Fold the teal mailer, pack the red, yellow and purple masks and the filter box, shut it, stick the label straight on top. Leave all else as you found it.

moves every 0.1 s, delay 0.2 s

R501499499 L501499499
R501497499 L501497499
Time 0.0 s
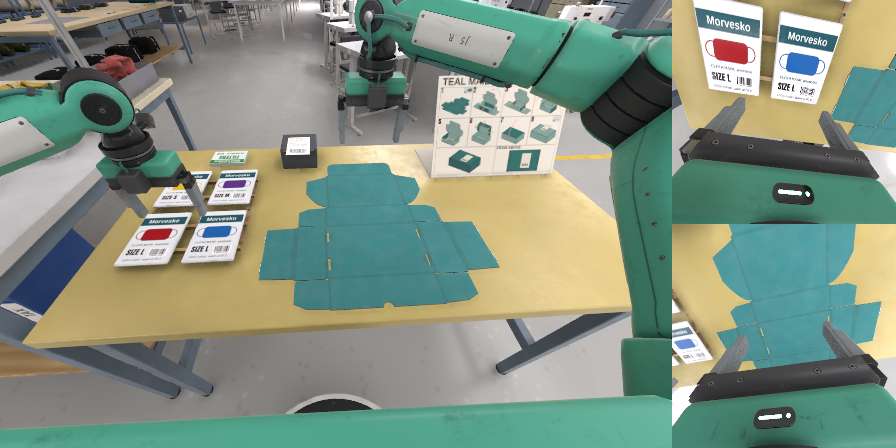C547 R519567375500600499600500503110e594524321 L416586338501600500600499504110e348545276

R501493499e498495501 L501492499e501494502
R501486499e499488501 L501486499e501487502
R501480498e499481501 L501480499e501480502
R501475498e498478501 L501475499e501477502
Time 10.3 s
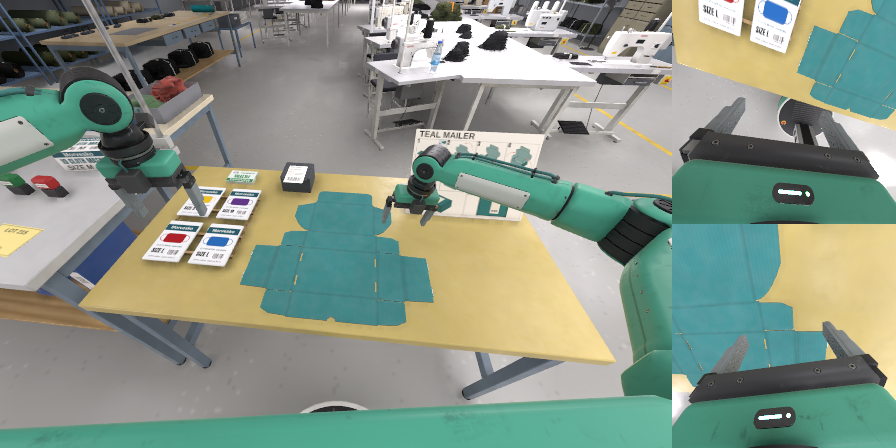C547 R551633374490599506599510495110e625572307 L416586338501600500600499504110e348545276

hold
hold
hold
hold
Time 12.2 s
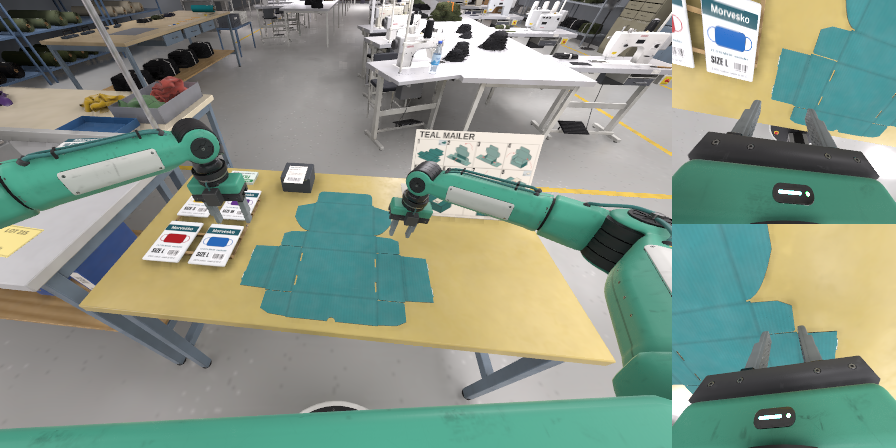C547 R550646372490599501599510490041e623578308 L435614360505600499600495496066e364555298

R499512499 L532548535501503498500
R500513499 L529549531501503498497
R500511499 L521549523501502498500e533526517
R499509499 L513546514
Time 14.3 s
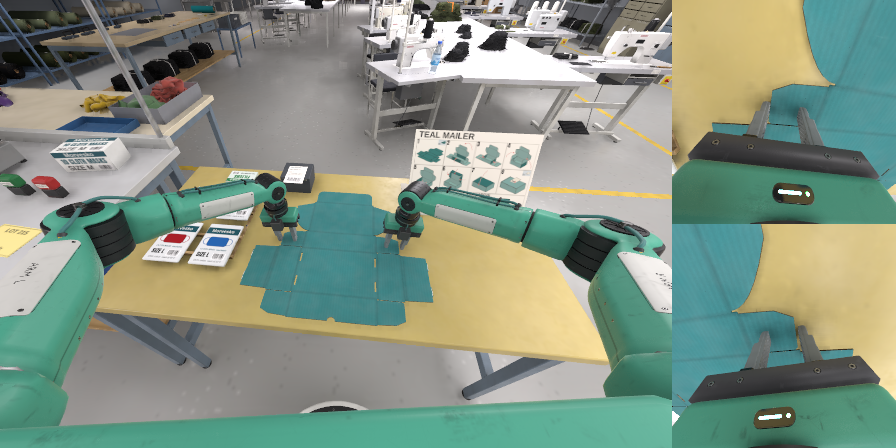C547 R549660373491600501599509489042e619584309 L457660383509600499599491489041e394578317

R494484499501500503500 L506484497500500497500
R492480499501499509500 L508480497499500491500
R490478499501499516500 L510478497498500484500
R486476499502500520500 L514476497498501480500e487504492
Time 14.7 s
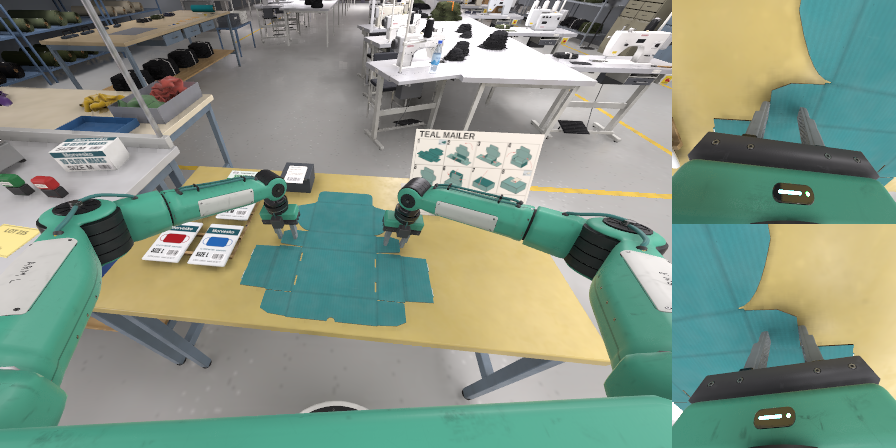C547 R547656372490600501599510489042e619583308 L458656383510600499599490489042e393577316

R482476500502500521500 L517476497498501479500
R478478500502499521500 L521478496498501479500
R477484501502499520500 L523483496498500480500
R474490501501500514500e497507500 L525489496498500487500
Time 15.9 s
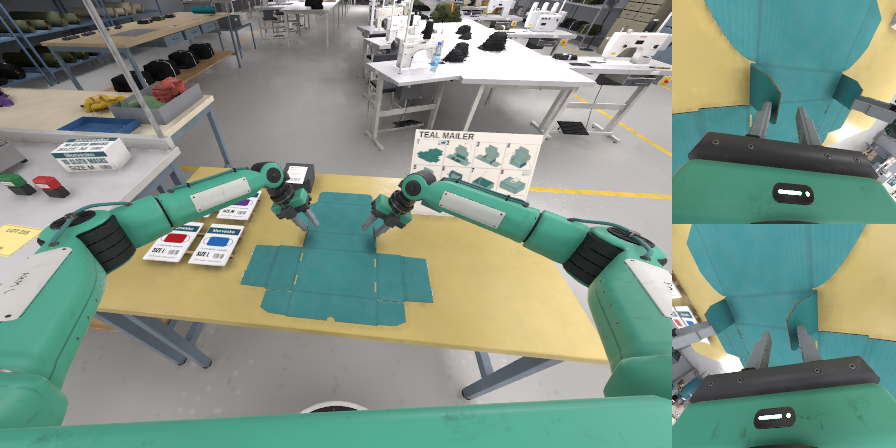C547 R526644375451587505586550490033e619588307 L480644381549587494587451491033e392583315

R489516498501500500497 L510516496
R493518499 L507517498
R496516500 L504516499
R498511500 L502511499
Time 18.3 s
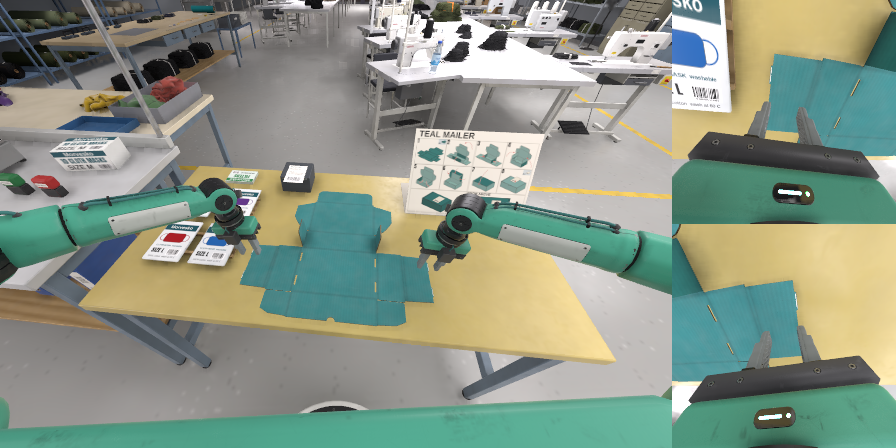C547 R567649343488599502599512489039e644576285 L433649359511599499599489489039e363569297

R498515499 L503515499
R495506499 L505506499
R492503499 L508502498
R489502499 L510501498500500499500
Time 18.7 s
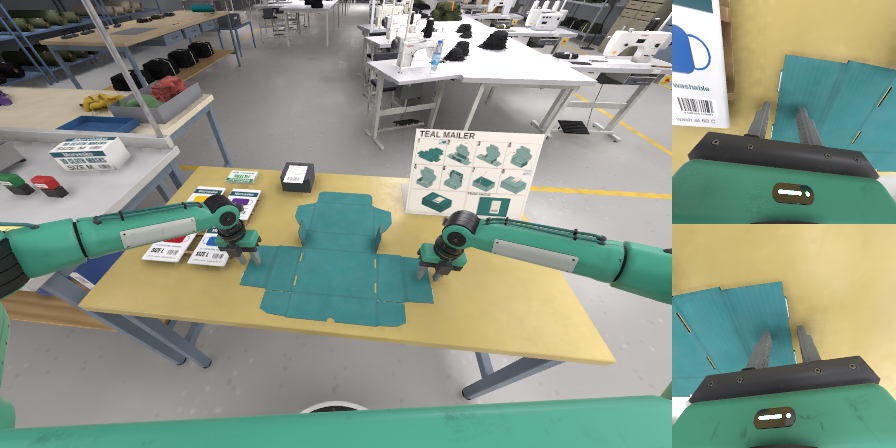C547 R568660342490599501599510489039e643579285 L432660358510600499599490489039e365574297

R488501500 L510500498
R491497500 L507496499
R494493500 L505492499
R494487500 L506486498
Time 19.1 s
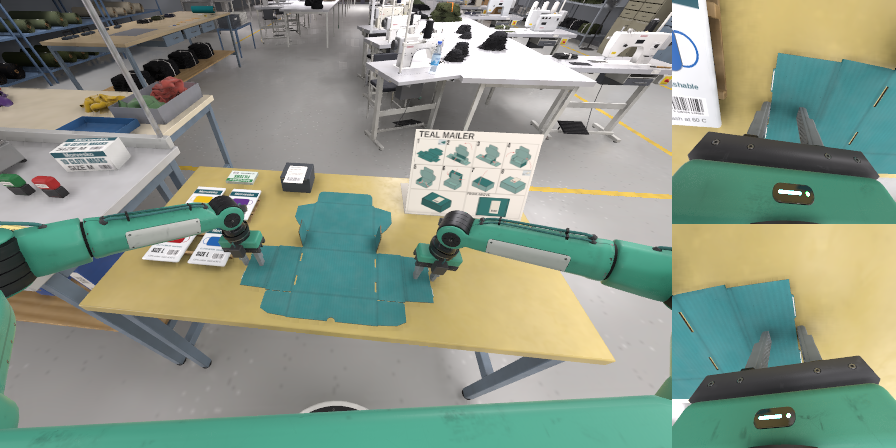C547 R565660343491600501599509489040e641580288 L434660358509600499599491489040e366574298

R493484499 L507483497
R491482499 L509483497
R489482499 L511484498e503492505
R487483500 L513484498
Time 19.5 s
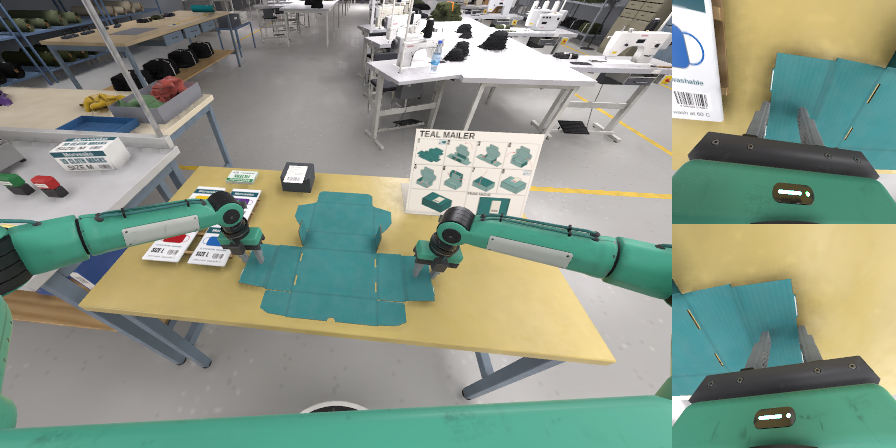C547 R565656343491600501599509488041e641578287 L435655358509600499599491489041e365573298

R485484500 L515483498
R483485501 L517485497
R481487501 L518487497
R480490501 L519490497
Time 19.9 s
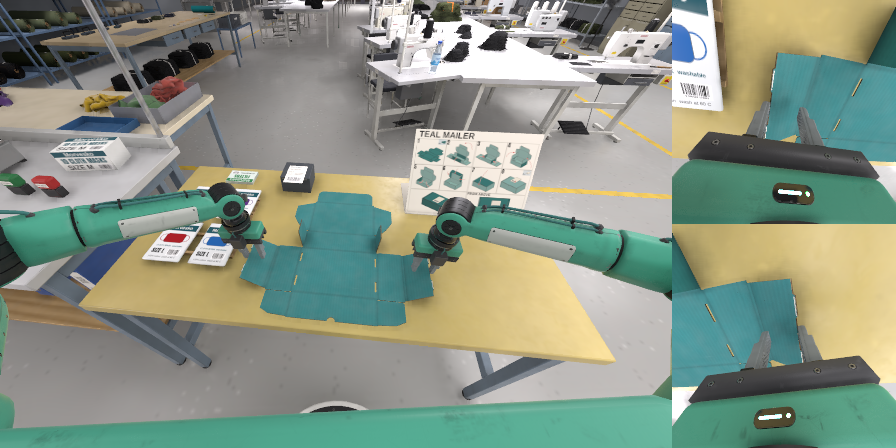C547 R562649343492600501599508488041e641577289 L438648358508600499599492489041e366569300

R481493501 L518493497
R484496500 L514496497
R491499499 L508499497
R504498493 L495498494
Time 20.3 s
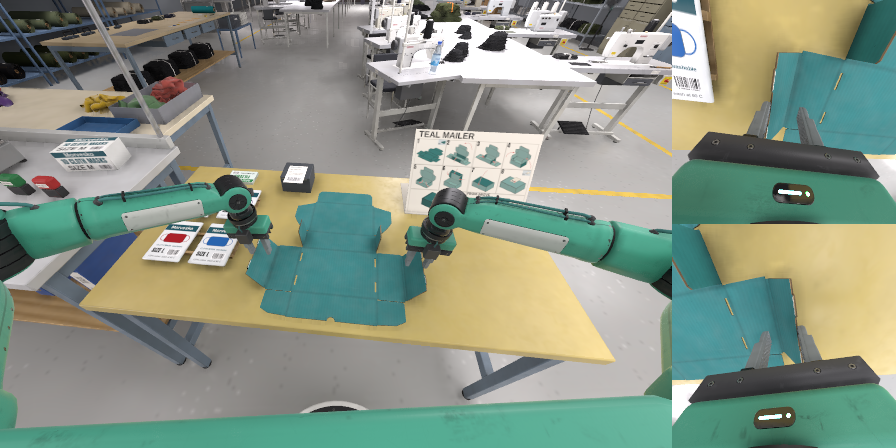C546 R556644344492600501599509488040e638576294 L444643358509600499599491489040e368568302

R514497485e515493483 L483496488
R508497470e515494482 L486497473
R495500458e509500487 L496499458
R484506452e504505493 L505505450
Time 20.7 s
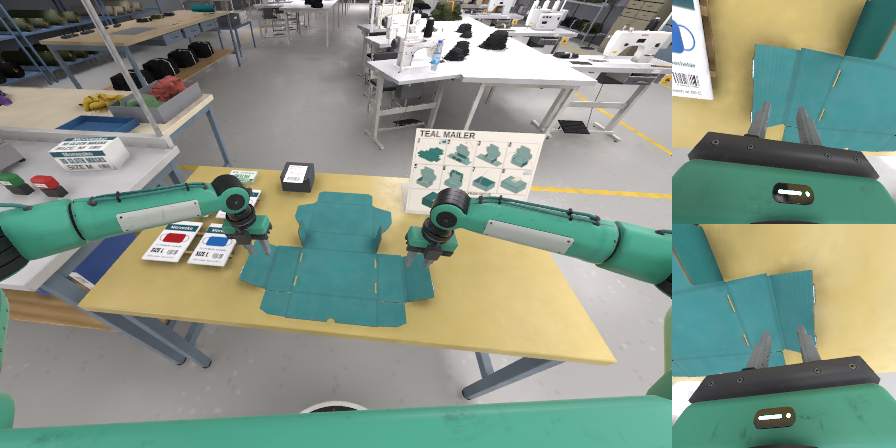C547 R557643341490600501599510489039e640575290 L442642355510600499599490489039e366567299

R481510456 L509509452
R479519465 L513520461
R480528476 L515528473
R486531487 L512531485
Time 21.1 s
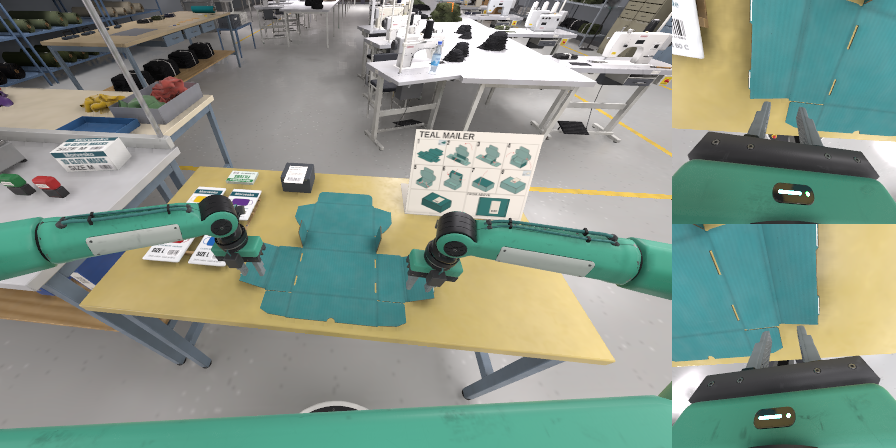C547 R552645324490599502599510489039e642576287 L443644337510599499599490489039e359568292

R493528494 L507527493e507511506
R497521498 L503521497
R498514499 L502514498
R498507499 L501507499
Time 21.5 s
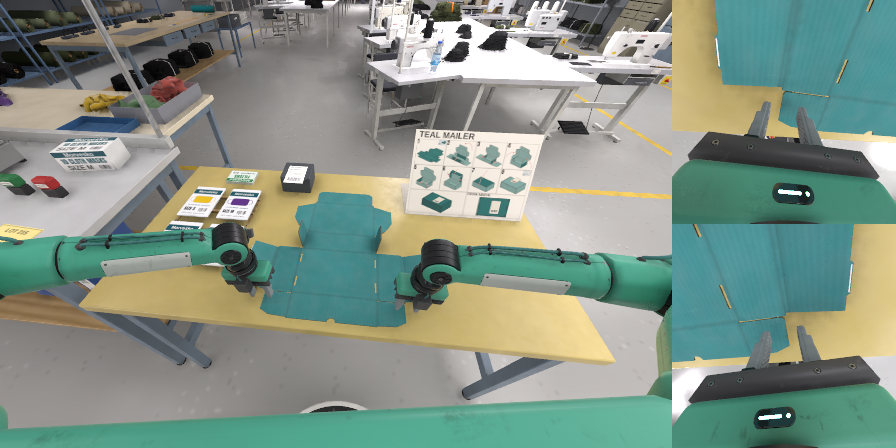C547 R546657317490599501599510489039e639584289 L447656329510599499599490489039e361574293

hold
hold
R493503497 L507501496
R487503496 L514501493
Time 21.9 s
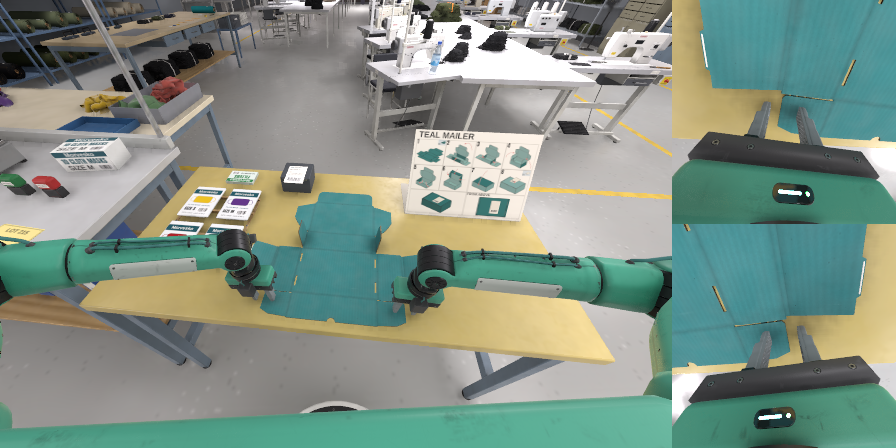C546 R546660318491600501599510489039e638586290 L448660329510599499599490489039e362576295

R485502495 L515500493
R487501497 L511499495
R491497498 L506496497
R493493498 L504492498
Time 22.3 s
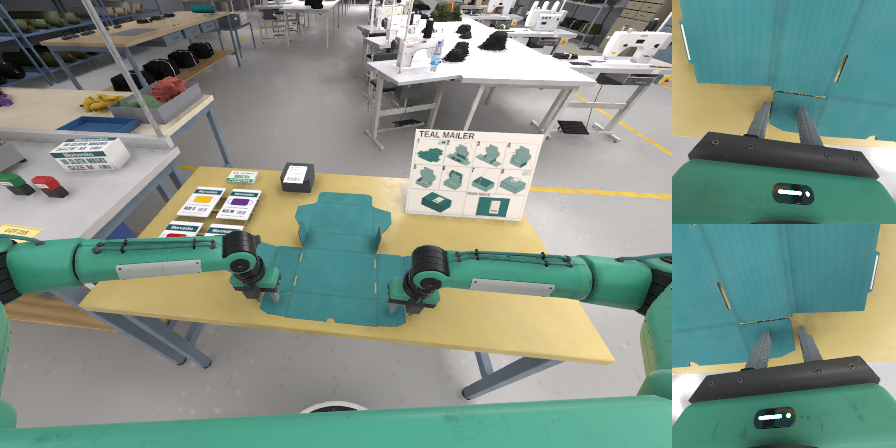C547 R543660317492600501599508489039e635587292 L451660328509600499599491489040e364576296

R493489499e500494503 L504487499
R493485500501500504500 L506485498500500497500
R492481500501499510500 L508482498499500491500
R490478500502499517500 L510479497498501484500
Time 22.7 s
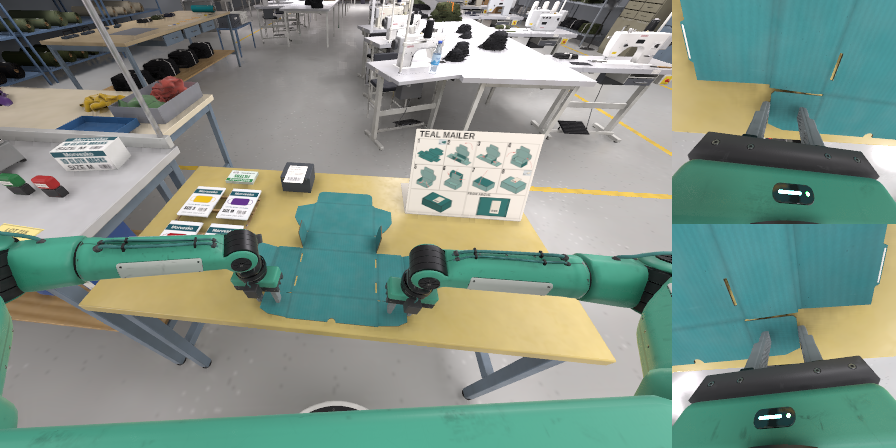C547 R542658316492600501599508489041e635586293 L452658327509600499599491489042e365575297

R486476500502500521500 L514476497498501479497
R482476501502500522500 L518476496498501478500
R478479501502500522500 L521479496498500478500
R476483501502500520500 L523484495498500480500e494504490
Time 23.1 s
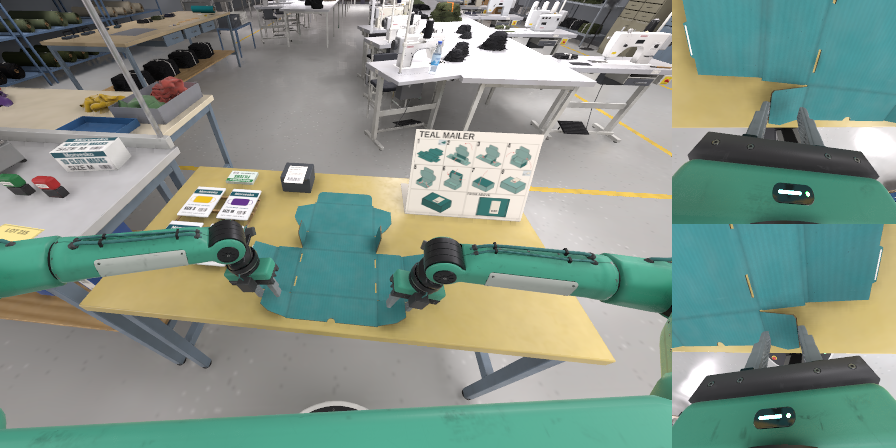C547 R539650317475597503596526489041e641583287 L455649327525597497596475489041e359574291

R473489501502500514500 L525490495498500487500
R472496502 L527496495
R472504502 L527503495
R474510502 L524509495499500498500
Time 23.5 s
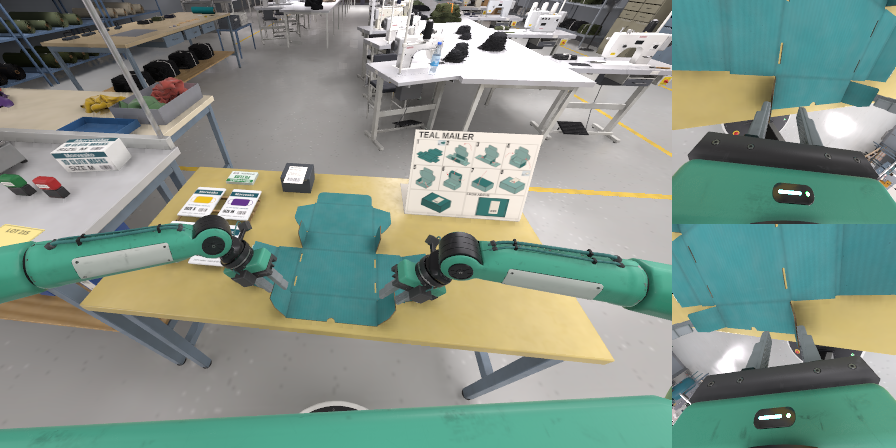C546 R531641318453588506587548490039e644582283 L463641327547588496587452490039e356574288

R477516501e483514517 L521514496
R480521501 L519519496499500499497
R480517502500500501495 L520514498
R482511500501500501490 L518510496501500500492
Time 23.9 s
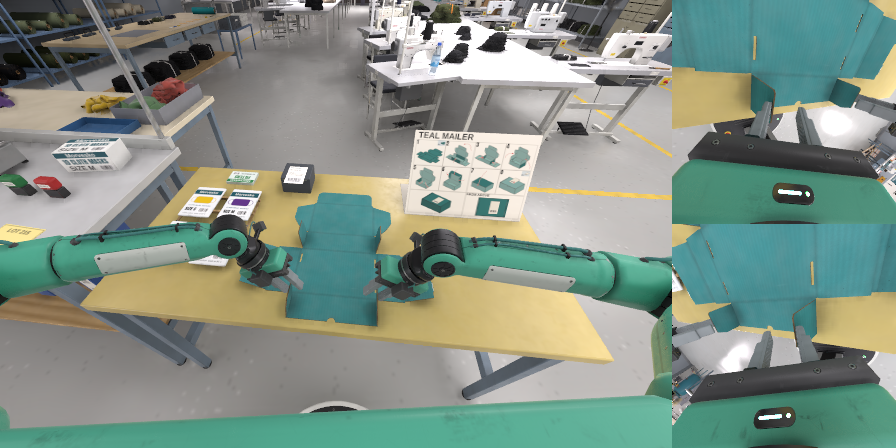C546 R522641319451587506586549490039e637586291 L472642326549587495586451490039e362577294

R486513499 L514514495
R490517500 L510517497500500500500e510508507
R494518500500500500500 L506518499
R496516500 L504515500
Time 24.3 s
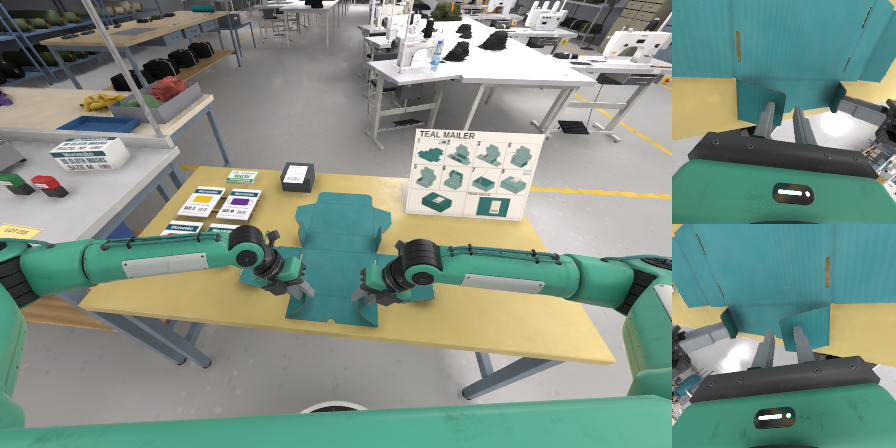C547 R514648319450586506586550490029e631591294 L480648324549587495586451490028e367581297

R498512500 L502511499
R498507499500500500497 L502508499500500500497
R499503499
R500499499500500499503 L500500499500500500509
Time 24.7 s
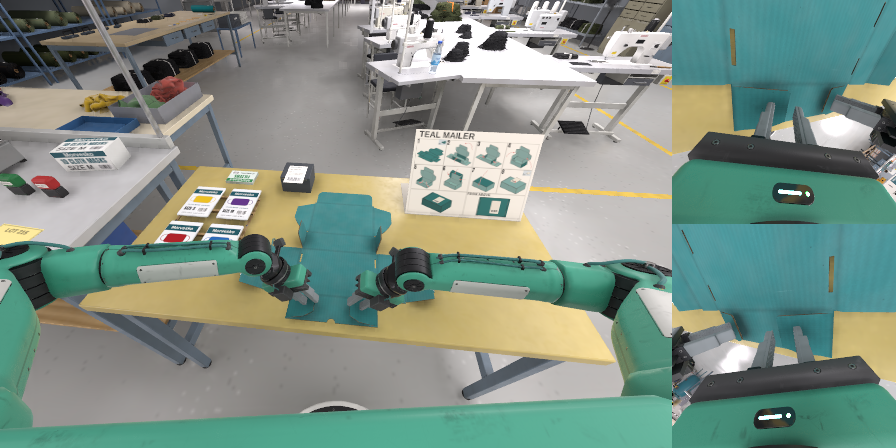C547 R512655319450586506586550490029e629595294 L482654324549587495586450490028e370585298

R504486499500500497500 L499489499
R509471500499500493506 L497479499500500500516
R516459506499500490500e502471514 L491473500
R522457514499500487506e501466516 L486474501502500500503
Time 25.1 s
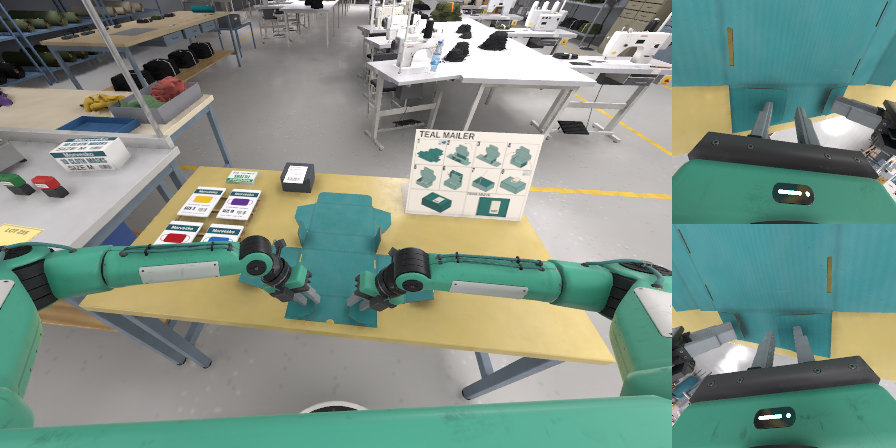C547 R513654319452588506587548490029e629595295 L482654324549587494586450490034e370585298

R528462524498500485500e500466515 L481482501507498503500
R531469533497499485509 L479491501513497506500
R527479541493499487500 L479495502516496508500
R520489545488499489509 L482497502517495508500
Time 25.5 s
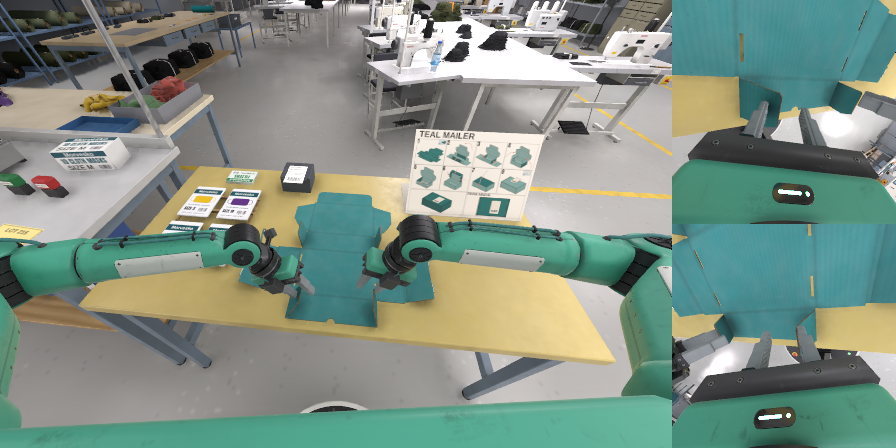C547 R521637325467594504594533489039e629582301 L477644324548588499587452489047e364579295

R513497548484498492500 L486499502517495508500
R508502549482498494510 L490500501517496508497e499504498
R506504549482498495500 L494501500517496508500e503507502
R506504548482498495509 L497501499518496508500e507512504
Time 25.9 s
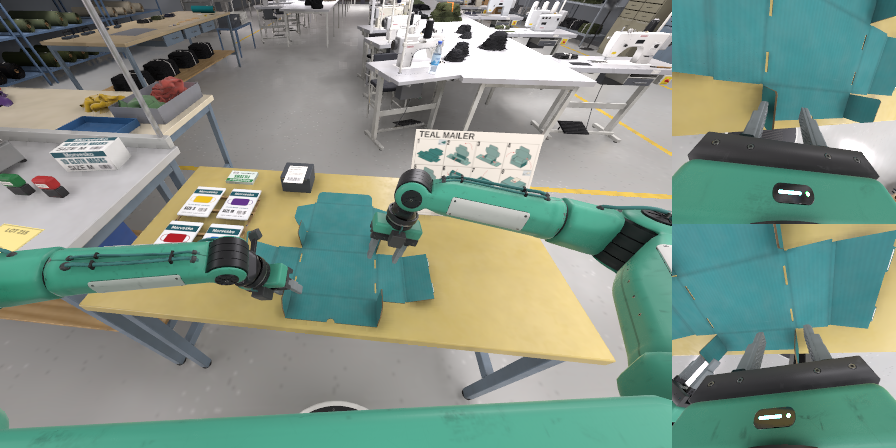C547 R531632344482598488598516488057e623576308 L469643325537590523593466485047e360577291

R506504547482498495500 L498501499517495507500
R505506545483498495500 L498501499517495507494
R504517536487498495500 L498501500517496507500
R503530525491499496465 L497501500517496508497
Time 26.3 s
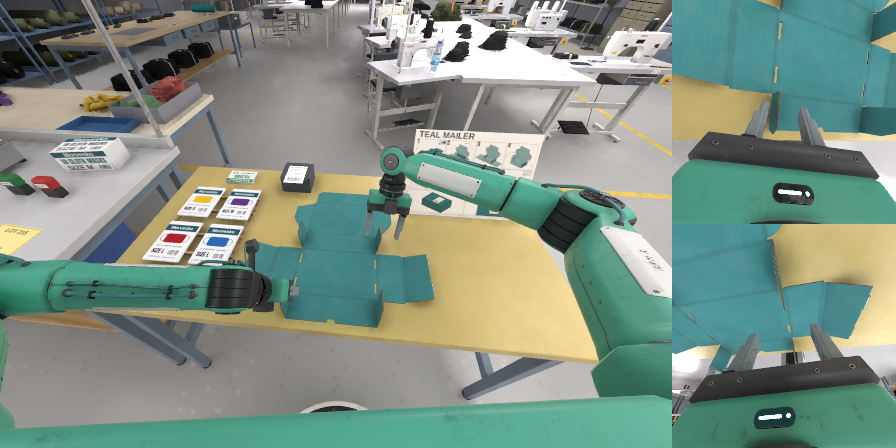C547 R533634364489591461599506488076e605576320 L467644325525585546597480484044e362582292

R502536512 L498500499517495508500e516519508
R502533504 L498499498516495507500
R502522500 L500499498511497505500
hold
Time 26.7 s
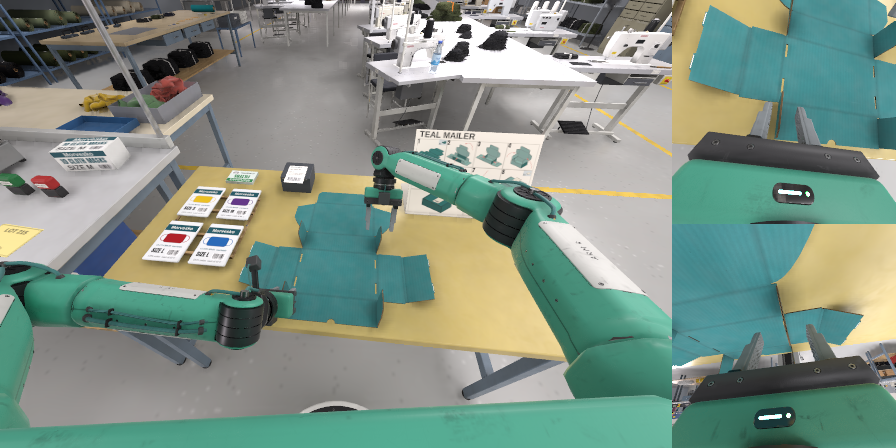C547 R535642375493585447599501489064e586580326 L466645325515575564599493486035e368590293

hold
R500500498500500500460 L499500499500500500465
hold
hold
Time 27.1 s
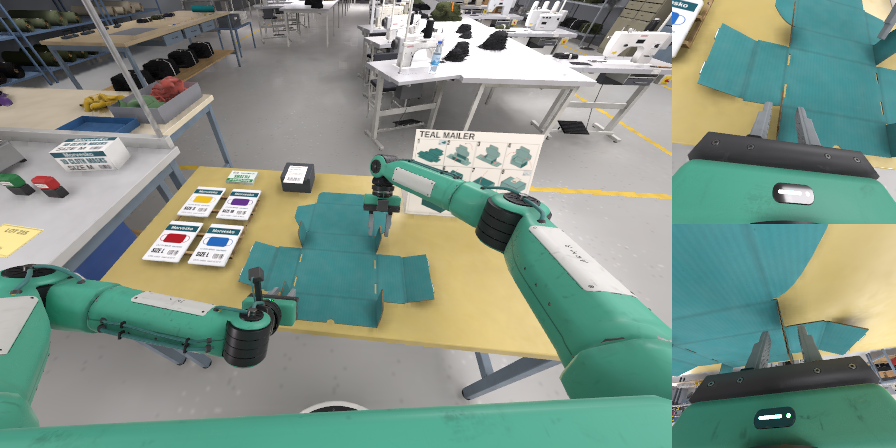C547 R535650376494585448599500489041e584583326 L466645325508567574599500489035e371594295

hold
hold
L500499499
hold
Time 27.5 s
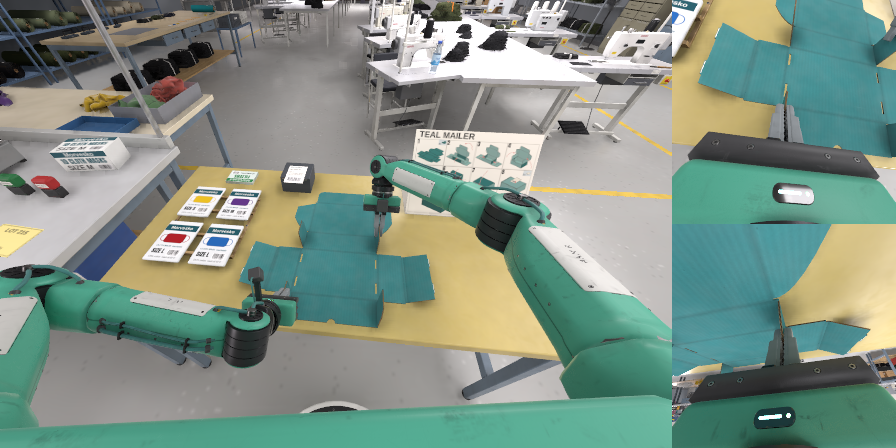C547 R535650376494585447599500489003e584583326 L466645325509567574599500488002e370594294

hold
hold
R501499499
hold
L500498498
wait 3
L500499501495500501500
L500498504490500502500
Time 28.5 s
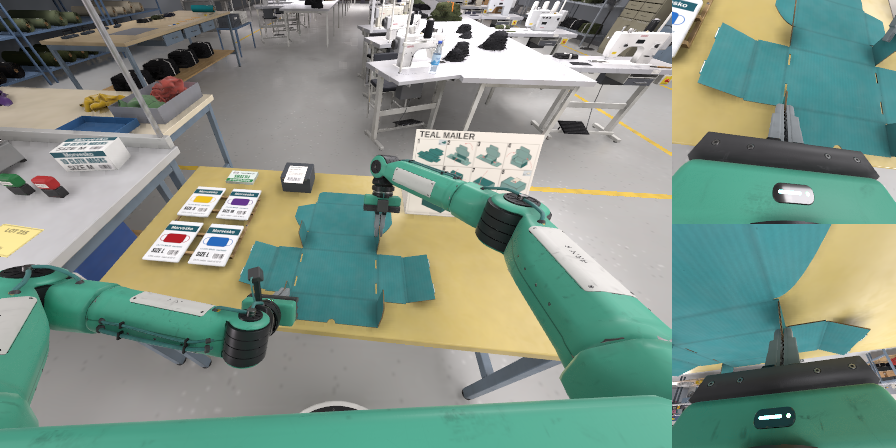C547 R535650376493585447599501489003e584583326 L466644325509567574599500488002e370594294

L500496508486500503500
L501497509483500503500e503478514
R501498498504499499500e505495500 L501497509481500503500
R501496496508499499500 L501497510480499503500
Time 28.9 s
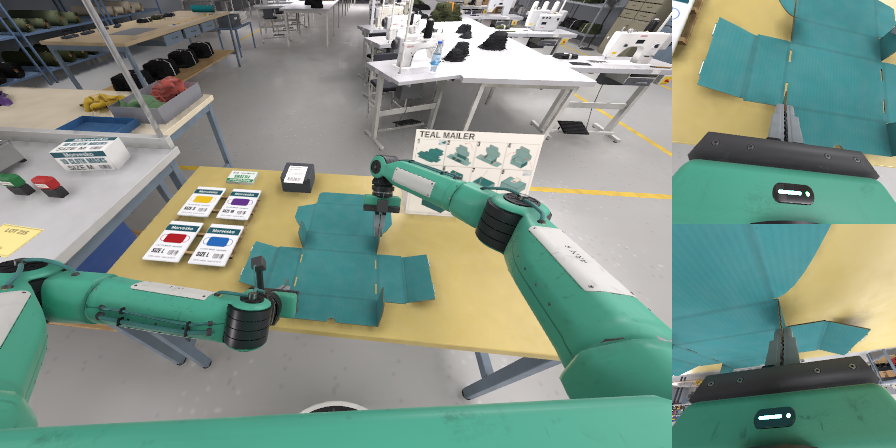C547 R535650376494585447599501489003e584583326 L466644326508573567599500488002e370590296

R501494494514500498500 L502498510480499503500
R501493492517500498500 L502499510481500502500
R500493491519499498500 L501500508484500502500
R499494490519499498500 L501500506487499502500
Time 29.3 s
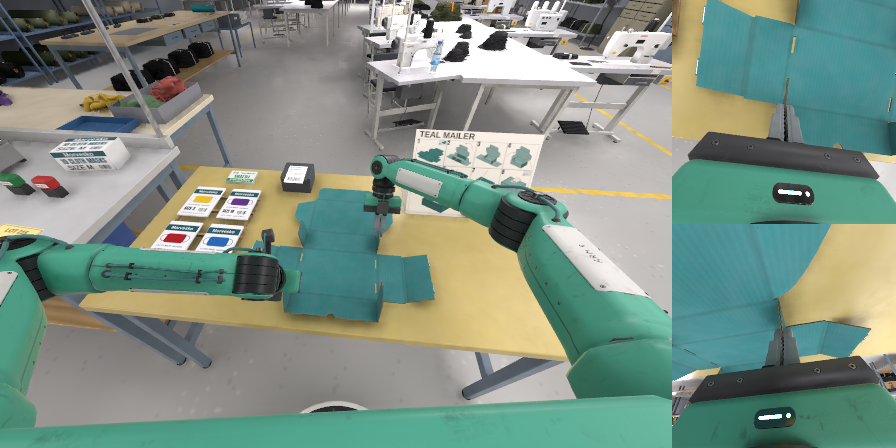C547 R535649375495590457599500488003e592580324 L466643331505591542599500488003e373582302

R499494490519499498500 L501500505489499502500
R500495489519499498500e523491491 L501500506490499501500
R499496489519499499500 L500501506490499501500
R499496489519499498500 L500501505490499502500
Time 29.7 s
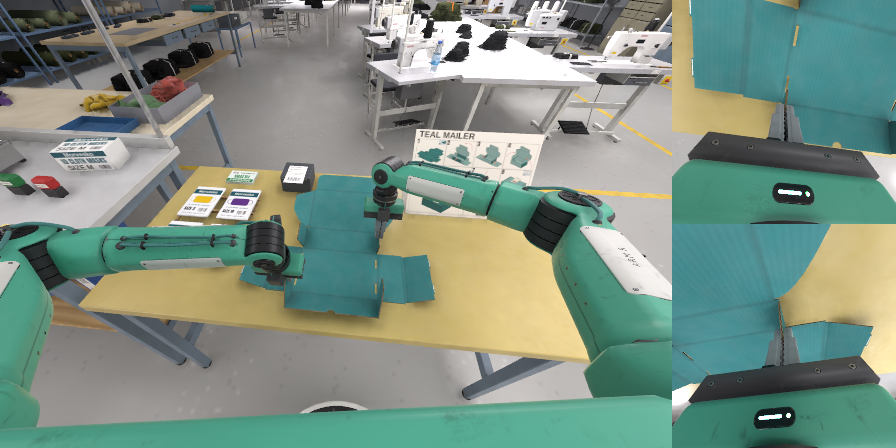C547 R534647372499599484599499488003e604577320 L467643335502597523599500488002e375579305

R499497489518499498500 L501502505490500502500
R499498489518499498500 L501502506490499502500
R499499489519499498500 L500503506490499501500
R499500488519499498500 L500504506490499501500
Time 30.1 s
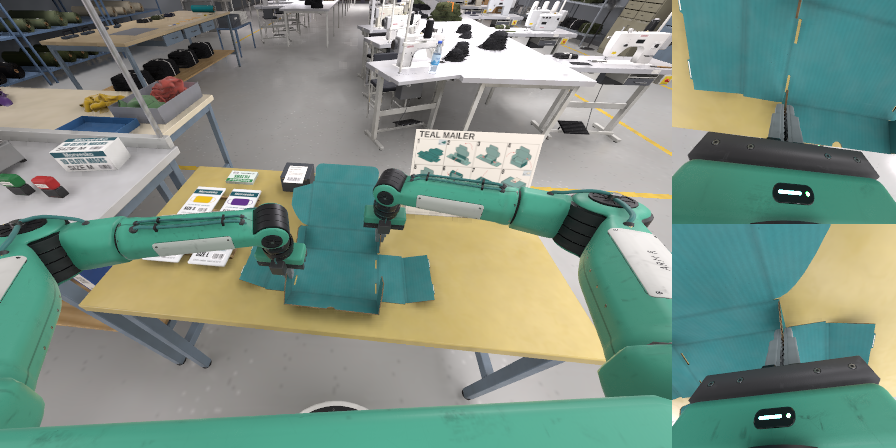C547 R534645368502599511599500488003e613575316 L467643337501600507599500488002e378578307

R499501488518499498500e507503495 L500504505490500502500
R499502489518499498500e504504496 L501505506491500502500e513500509
R499502489518499498500 L501508508495499501500
R499503489517499498500 L500511510499499501500
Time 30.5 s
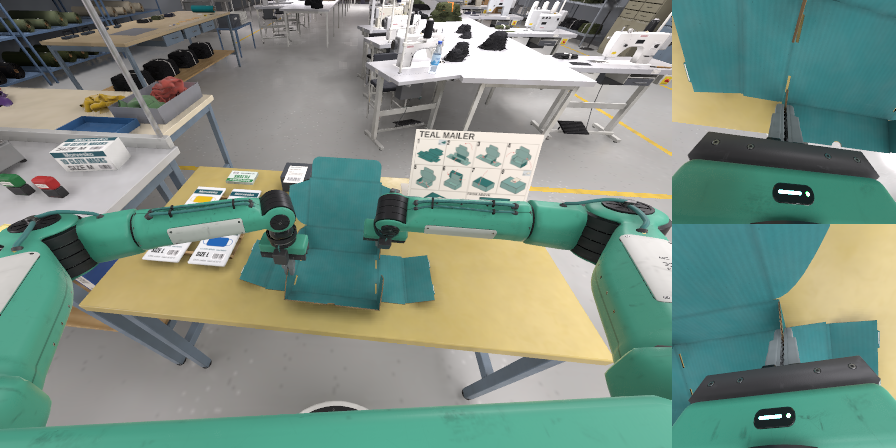C547 R534645363504592539599500488003e617575313 L467644340499600491599500488002e382579310

R498504490518499498500 L500514511
R498505490518499498500 L500517511
R498506491517500498500e495516499 L500519509
R498506491515500498500e494514500 L500521508
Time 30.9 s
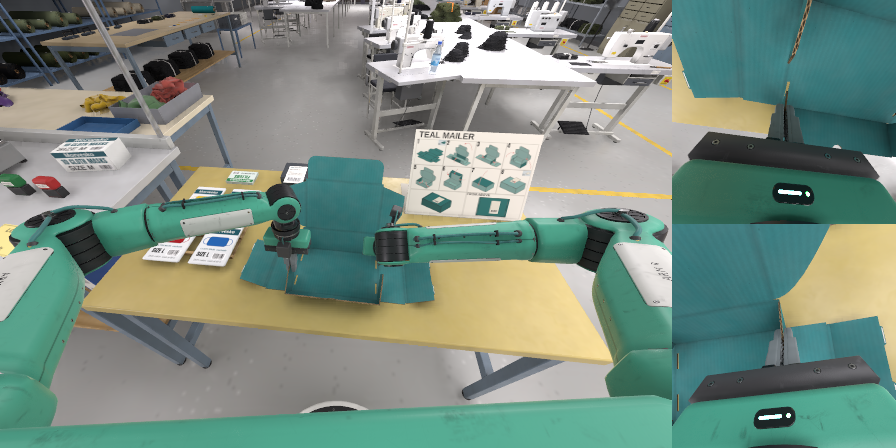C547 R533646360507578562599500489003e618580311 L468646344498599485599500488003e386579313

R499505493513500498500 L500522507
R499506494511500499500 L500521504
R499508495508500499500 L500518501
R500510496504500499500 L499514499502500500500
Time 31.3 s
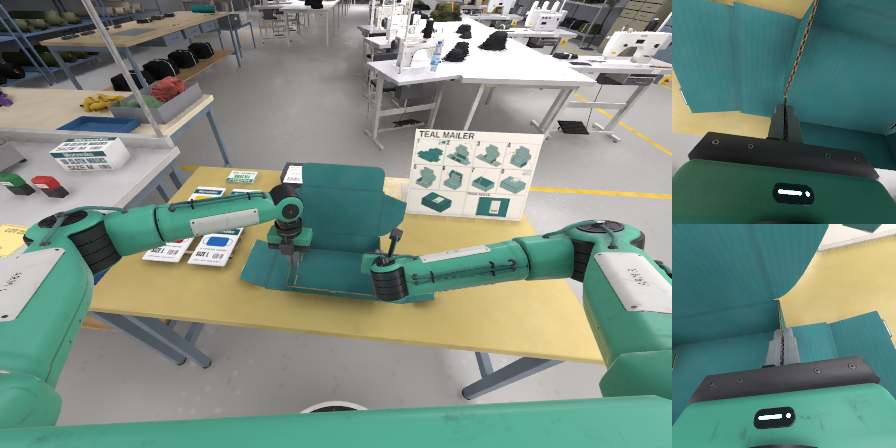C547 R533647356509560580599500489003e616586310 L468650349498599485599500489002e389581314

R500510497503500499500 L499512498
R500510497
hold
hold
